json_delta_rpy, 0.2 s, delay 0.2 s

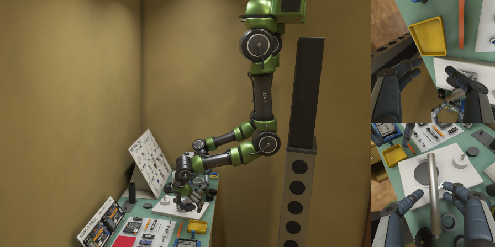R 364 19 863, 20 65 -73, 95 -30 0, 38, tips 0 -28 145, 12 27 146, -12 27 146. L 310 211 858, -37 -31 -88, 93 -19 -32, 48, tips 0 33 146, 12 -32 147, -12 -32 147. Base. Camera -105 1579 1591, 31 -92 -23, -95 -32 3

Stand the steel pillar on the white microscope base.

{"right": {"position": {"x": 0.8, "y": 0.5, "z": -14.9}, "rotation": {"roll": 0.7, "pitch": -0.1, "yaw": 0.0}}}
